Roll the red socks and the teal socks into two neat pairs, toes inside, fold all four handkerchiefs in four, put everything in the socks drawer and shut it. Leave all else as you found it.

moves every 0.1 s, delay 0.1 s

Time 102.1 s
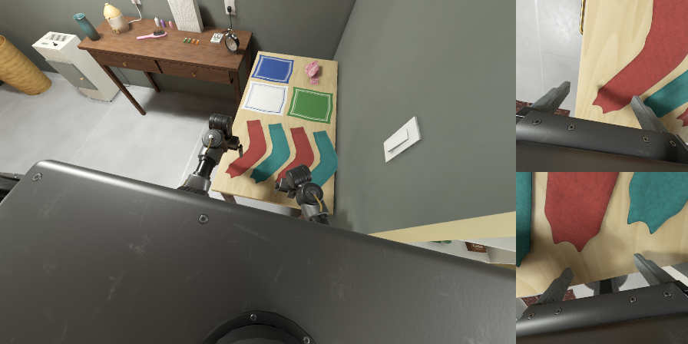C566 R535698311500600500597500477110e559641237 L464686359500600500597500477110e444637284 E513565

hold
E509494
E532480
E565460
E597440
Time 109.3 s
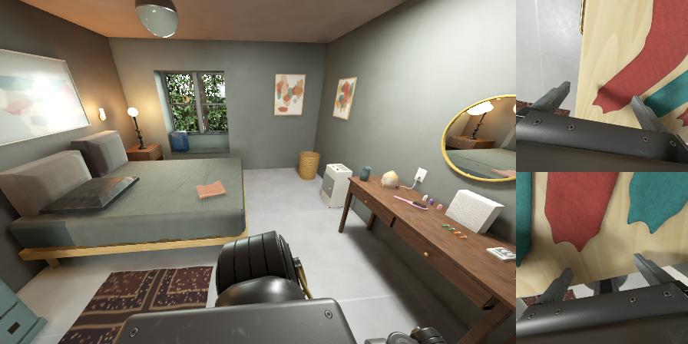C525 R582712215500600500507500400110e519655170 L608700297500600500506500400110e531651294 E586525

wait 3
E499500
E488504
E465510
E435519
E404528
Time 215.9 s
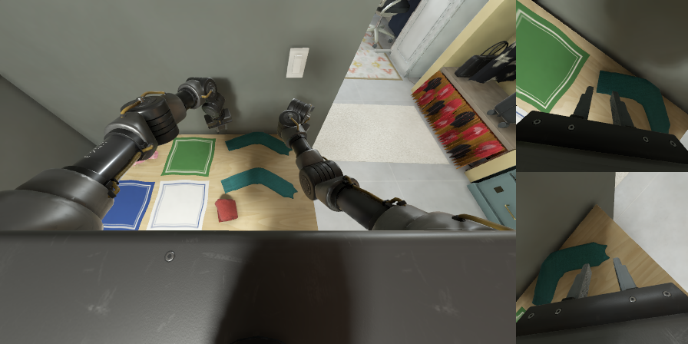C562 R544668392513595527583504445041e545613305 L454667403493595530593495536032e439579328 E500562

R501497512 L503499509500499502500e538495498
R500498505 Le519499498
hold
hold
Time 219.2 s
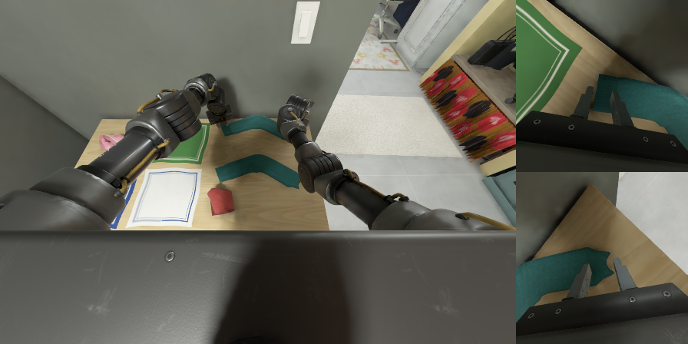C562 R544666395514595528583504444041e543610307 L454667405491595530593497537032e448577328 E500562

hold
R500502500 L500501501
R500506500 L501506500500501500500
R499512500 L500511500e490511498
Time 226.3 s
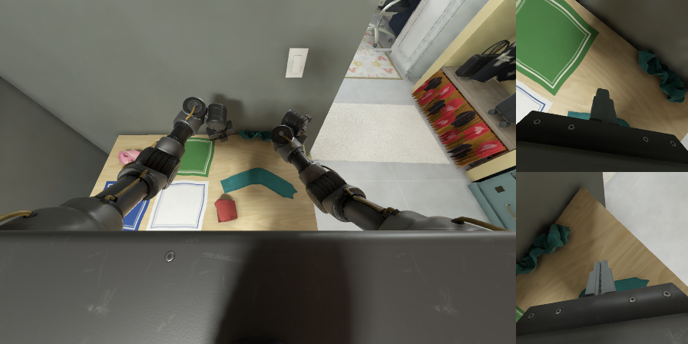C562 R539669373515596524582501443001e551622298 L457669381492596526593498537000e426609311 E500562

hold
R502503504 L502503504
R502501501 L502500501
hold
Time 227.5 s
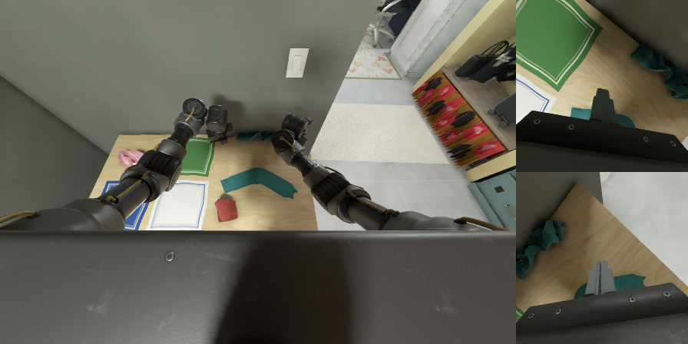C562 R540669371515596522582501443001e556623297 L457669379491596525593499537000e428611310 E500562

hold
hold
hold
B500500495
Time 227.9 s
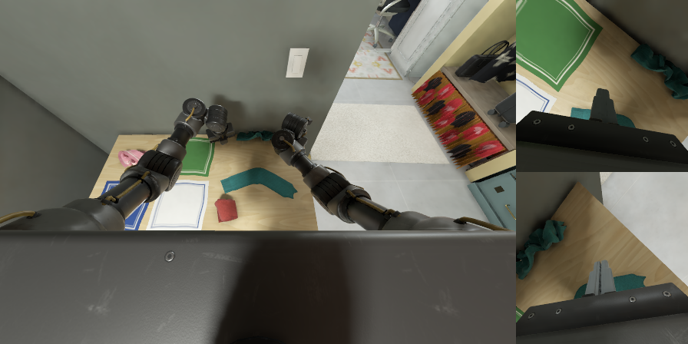C562 R540669371515596522582501443001e556623296 L457669379491597524593499537000e428611309 E500562

B500500483
B500500466
R503500500 L503500501 B500500452
B500500440
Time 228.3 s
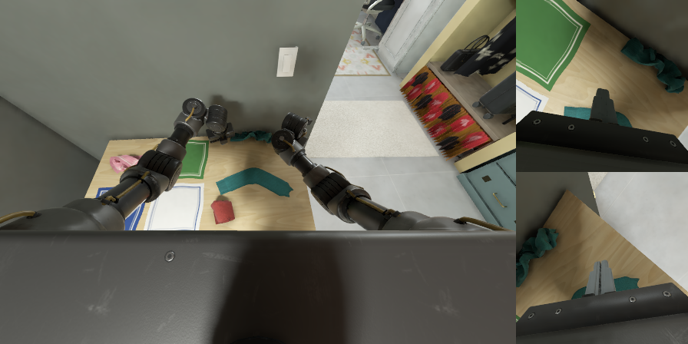C562 R540669371515596522582500443001e557623296 L457669379491597525593499537000e428611309 E500562

L503499500 B500500435
R501500499 B500500433
L500499499 B500500437
B500500445
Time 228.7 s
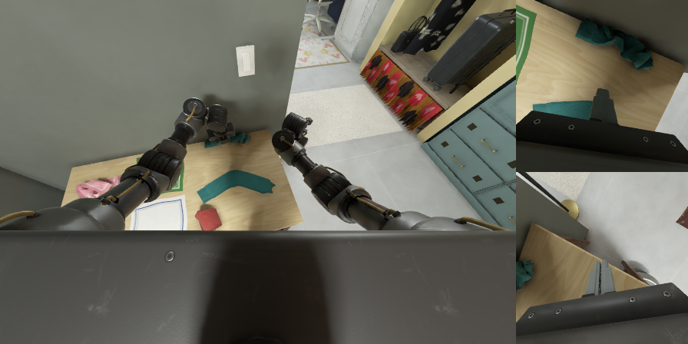C562 R540669371515596522582501443001e556623296 L457669379491597524593500537000e428611309 E500562

B500500457
L499500500 B500500471
R498500500 L498500500
R497499500 L497500499
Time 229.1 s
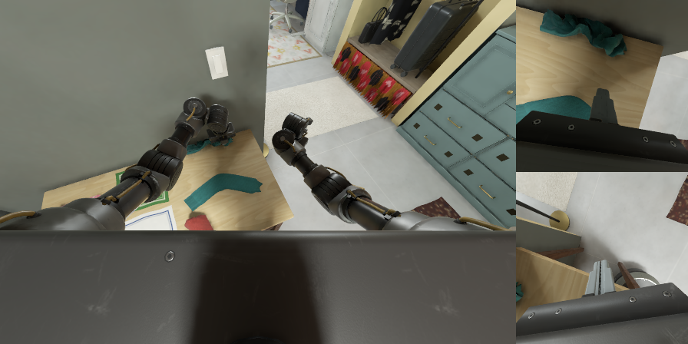C562 R540669371514596522582501443001e555623296 L457669379490597524593500537000e427611309 E500562

R497499500
hold
hold
hold
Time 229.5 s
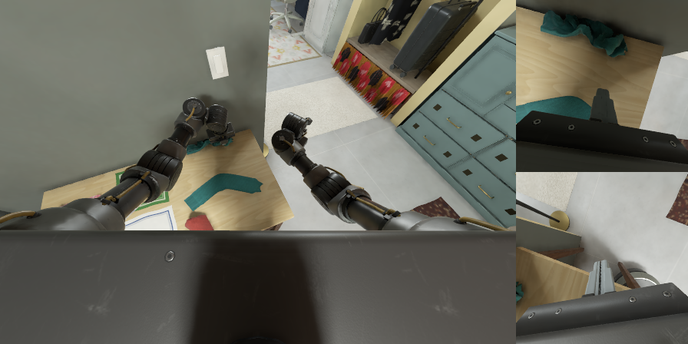C562 R540669371515596522582501443001e556623296 L457669379491597525593499537000e428611309 E500562

hold
hold
L499500500
hold
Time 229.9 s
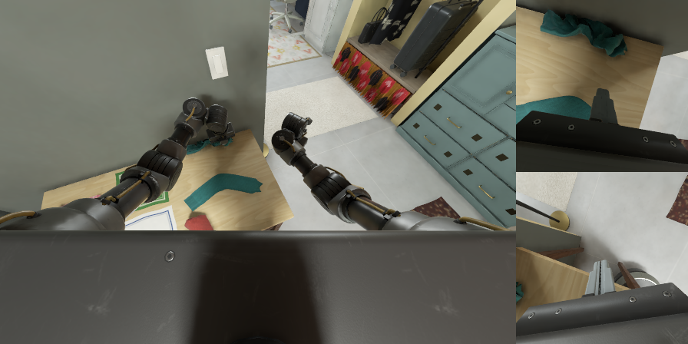C562 R540669371515596522582501443001e556623296 L457669379491597524593499537000e428611309 E500562

R500500500
E508498
E531494
E558489
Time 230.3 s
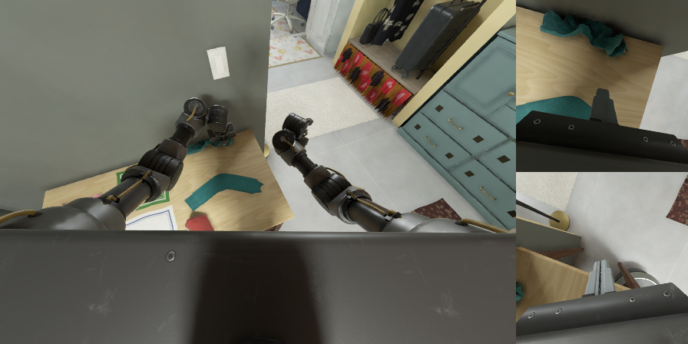C562 R545669369516596522580501440001e558623294 L463669381492597525594499533000e431611312 E502561

E574485
E568486
E544491
hold
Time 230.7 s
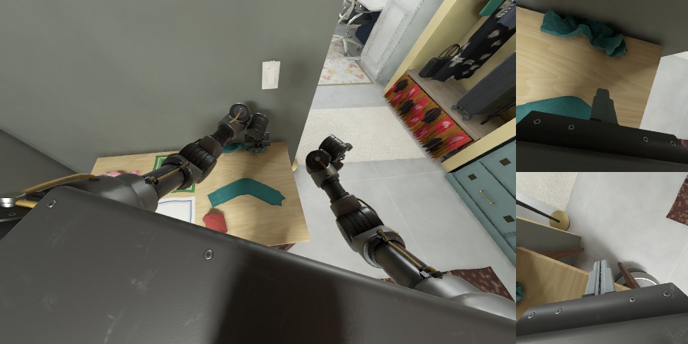C559 R581670350521596517560501420001e573624274 L505670384499597526600499506000e455612327 E518558

hold
hold
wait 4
L501499501
L502498504501501499500e500502498
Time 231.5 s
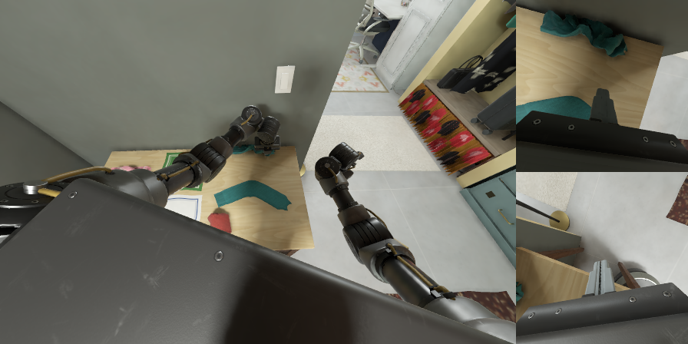C558 R584670348521596516558501419001e574624272 L509670384500597526600499503000e458612328 E520558

L504497508502502498500e499504496
L505495512503502498500e499505495
L505493515504502498500e499506495
L502492518504502497500e498508493
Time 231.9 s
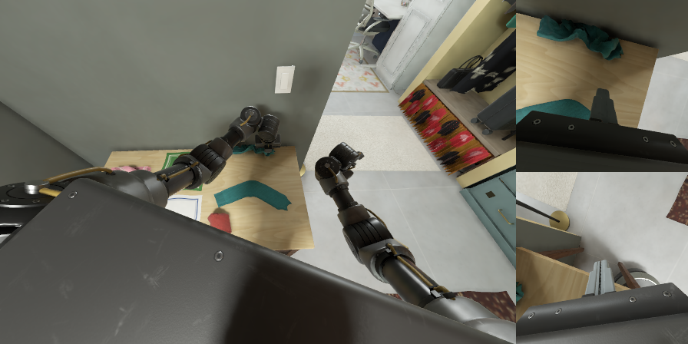C558 R584671348521596516558501419001e574624272 L511669387502596528600498501000e458613327 E520558

L498491521504502498500e498509492
L494490523505502498500e497509491
L489490523505502499500e496510491
L483490522504501500500e496510490
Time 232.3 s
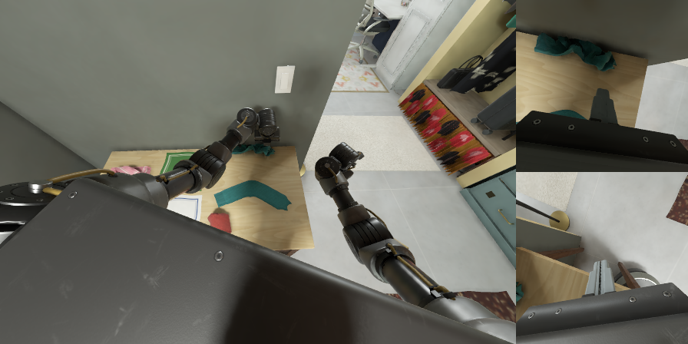C558 R584671348521596516558501419001e574624272 L510665396506594533600494498000e457616324 E520558

L477492519503501501500e497510490
L474494516503501501500e496510490
L472496513502500501500e496510490
L473497510e497508491
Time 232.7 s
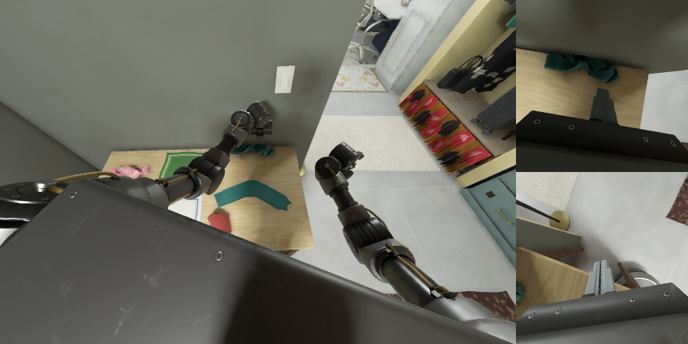C558 R584671348521596516558501419001e574624272 L500662405507593537600495496000e456621319 E520558

L475499506e497507492
L478500503500500501500e497505494
L482501501e497504495
L488501500e498503497
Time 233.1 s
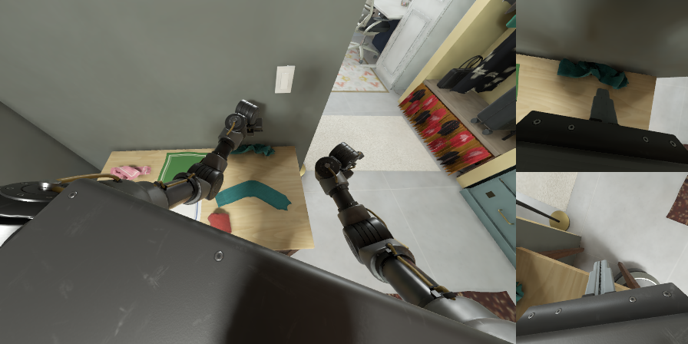C558 R584670348521596516558501419001e574624272 L490662407506593537600495496000e455623317 E520558

L494501500e499501499
Le499500500
hold
L500499500500500501500
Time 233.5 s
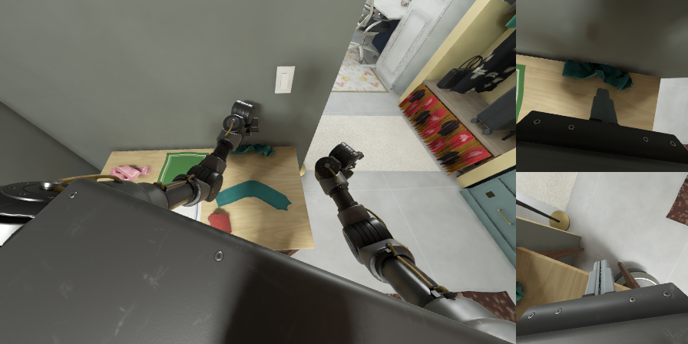C558 R584671348521596516558501419001e574624272 L488662407506593537600495496000e455624316 E520558

hold
L500500500
R500503500e501504500 L500504500e501504499
R500509500e501510500 L500509500e501510499
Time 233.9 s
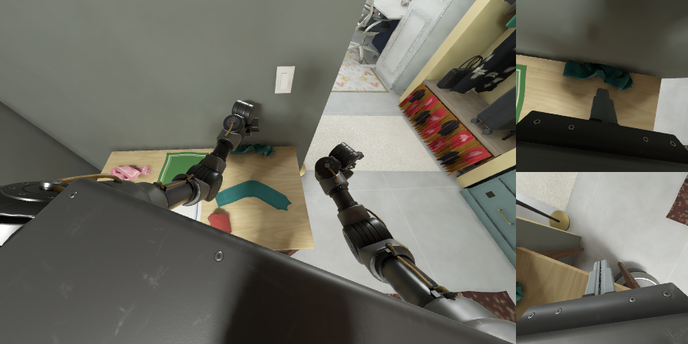C558 R584671348521596516558501419001e574624272 L488662407505593537600496496000e455624316 E520558

R500517499e501517500 L500516500e500517500
R501523500e498522500 L500522500e500521500
R500528500e494524499 L500528500e500523499
R500527500e494524499 L500528500e500523499
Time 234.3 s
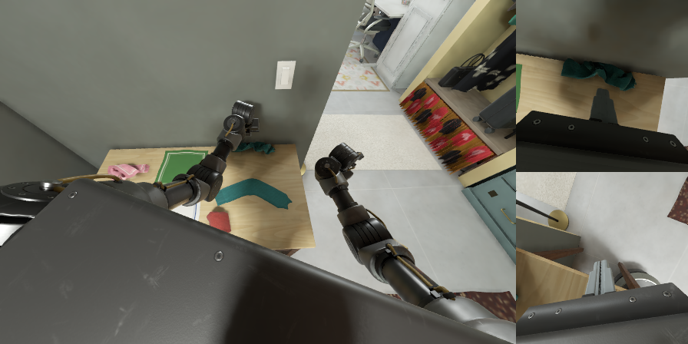C558 R584671348521596516558501419001e572626272 L488663407505593537600496496000e455625316 E520558

R500522500e499522500 L500523500e500522500
R500520500e501521500 L500519500e500522500
R500520500e502521500 L500519500e500522500
R500521500e501522500 L500521500e500522500
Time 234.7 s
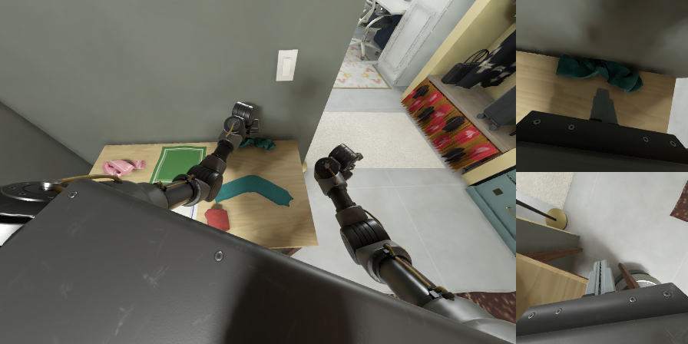C558 R584672347521596516558501419001e572626272 L488663407505593537600496496000e455625316 E520558

R500522500e500522500 L500522500e500522500
R500522500e499522500 L500522500e500522500
R500522500e500522500 L500522499e500522500
R500519500e503521500 L500519499e500522500
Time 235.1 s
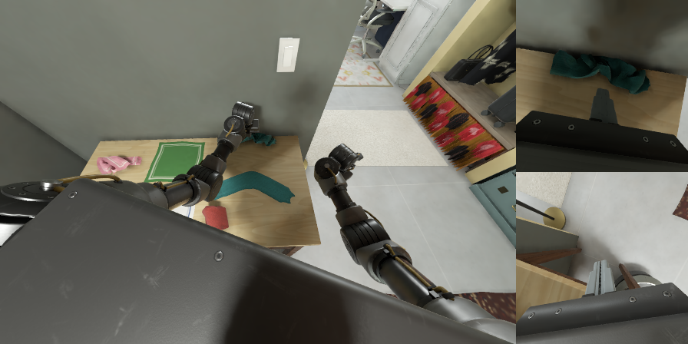C558 R584672347521596516558501419001e572626272 L488663407505593537600496496000e455625316 E520558

R500514500e508519502 L500514500e500521501
R501507500e506511502 L500508500
L500502500
hold
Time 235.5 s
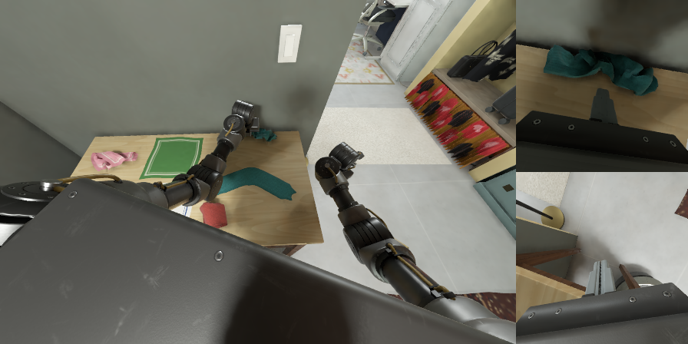C558 R584670347522596516558501419001e574624272 L488662407505593537600496496000e455624316 E520558

hold
hold
hold
R500501500 L501506510500500500540
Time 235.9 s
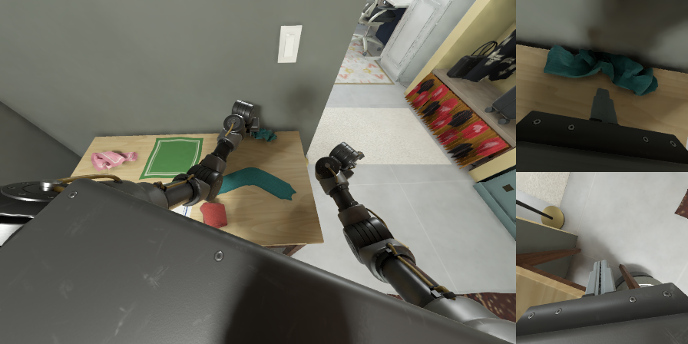C558 R584670348521596516558501419001e574624272 L488662407505593537600496496000e455624316 E520558

L501510517500500499540
L500507514500500499540
L500503505500500500540
L500500500501500500540
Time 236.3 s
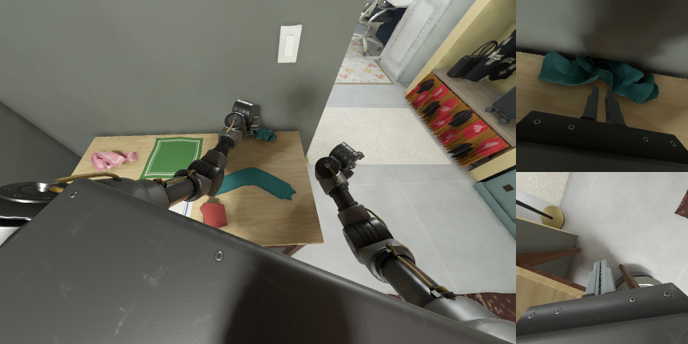C558 R584671347521596516558501419001e574624272 L488665412506593537600495496028e457620320 E520558

L499500499501499500540
L499500500500499500530
hold
hold
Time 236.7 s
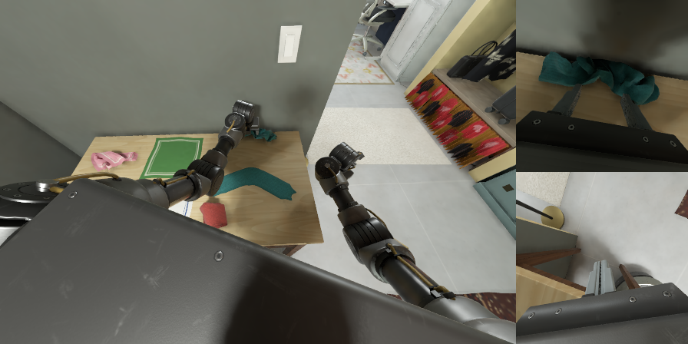C558 R584670348521596516558501419001e574624272 L488665412505593537600496497080e457621320 E520558

hold
hold
L500510518
L500519533
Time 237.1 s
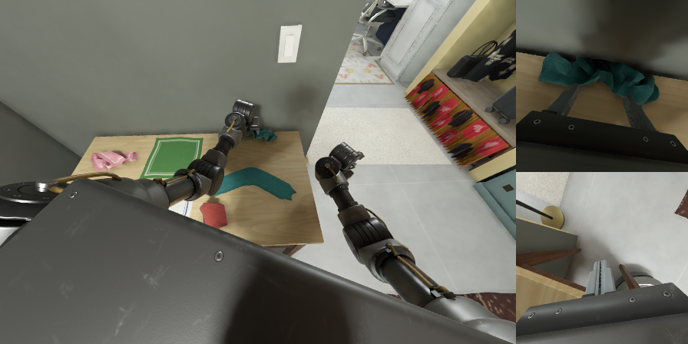C558 R584670348521596516558501419001e574624273 L488666415505593537600496497080e457618322 E520558

L500519527
L500516510
L500513500
L500511498
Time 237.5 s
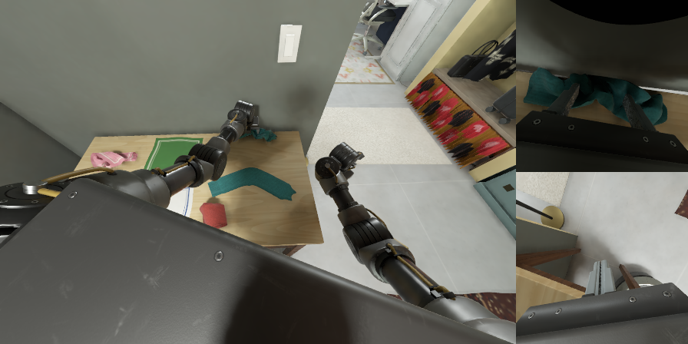C558 R584671347521596516558501419001e574624272 L488674421505593537600496497080e460611328 E520558

L500507500
hold
hold
L500501499500500500490
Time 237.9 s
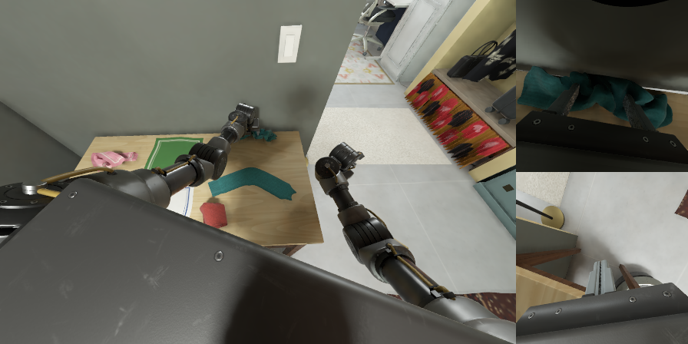C558 R584671348521596516558501419001e574624272 L488675421505593537600496497080e460611329 E520558

L500501499500500500490
L500501500500501500490
hold
hold
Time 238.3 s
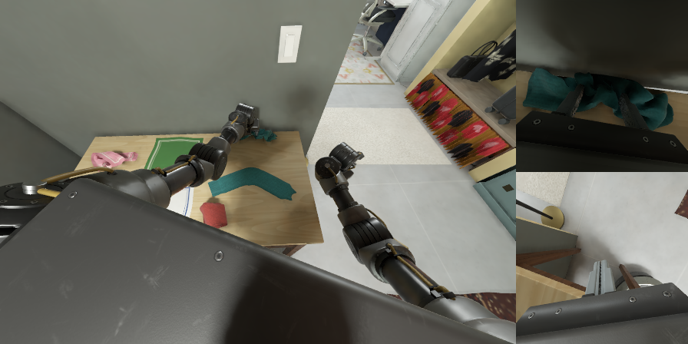C558 R584671348521596516558501419001e574624272 L488675421505593537600496496064e460611329 E520558

L500501500
L500501500500500500490
L500501500500500500490
L500501500500500499495
hold
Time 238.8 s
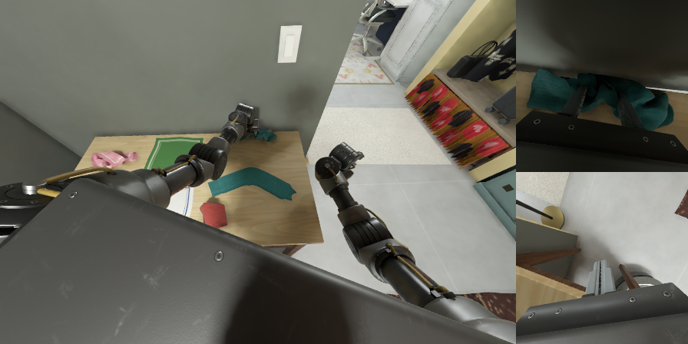C558 R584671348521596516558501419001e574624272 L488675421505593537600496496049e460611329 E520558

hold
hold
L500501500500500500490
L500501500500500500490
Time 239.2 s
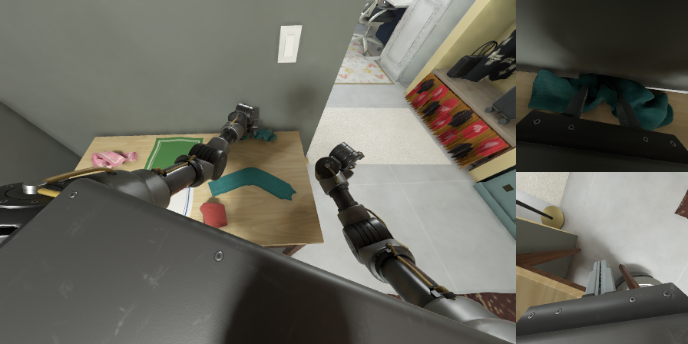C558 R584671348521596516558501419001e574624272 L488675421505593537600496496039e460611329 E520558

L501501500500500500494
hold
hold
hold
hold
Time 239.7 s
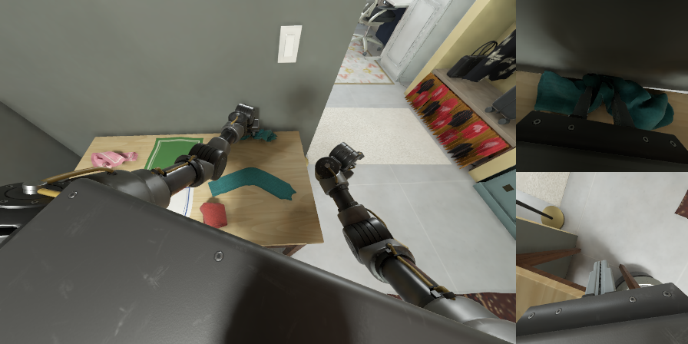C558 R584671348521596516558501419001e574624272 L488676421505593538600496496034e460611329 E520558

hold
L500501500500500500490
L500501500500500500490
L500500500500500500495
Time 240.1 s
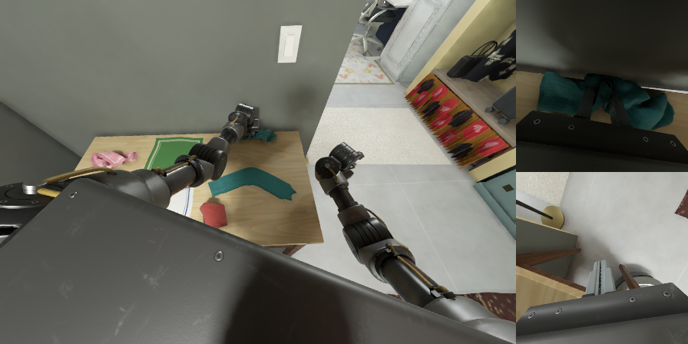C558 R584671348521596516558501419001e574624272 L488676421505593538600496496024e460611329 E520558

hold
hold
hold
L500500501500500500491
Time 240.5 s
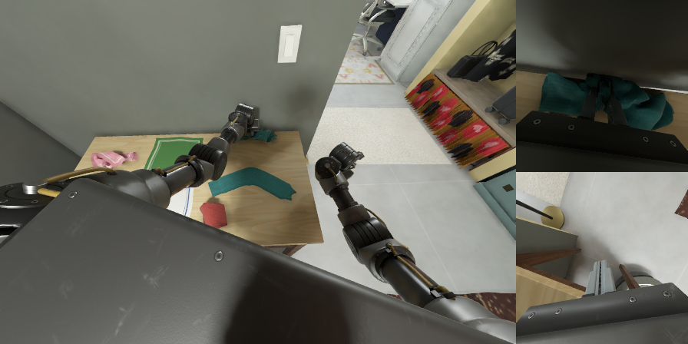C558 R584671348521596516558501419001e574624272 L488675421505593538600496496019e460611328 E520558

L500501501500500500491
L500501500500500500495
L500500500500500500495
hold
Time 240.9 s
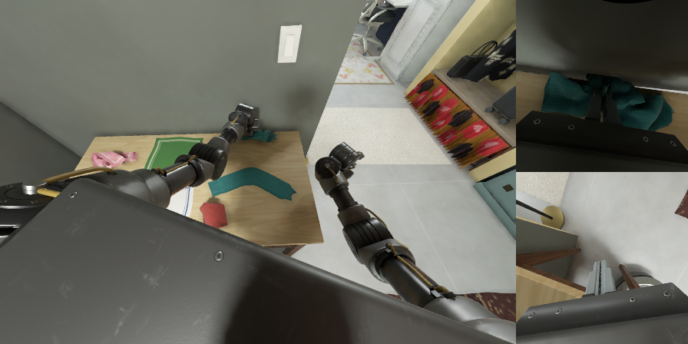C558 R584671348521596516558501419001e574624272 L488676421505593538600496496006e460611329 E520558

hold
hold
L500501500499500499490
hold
L500500500500500500500
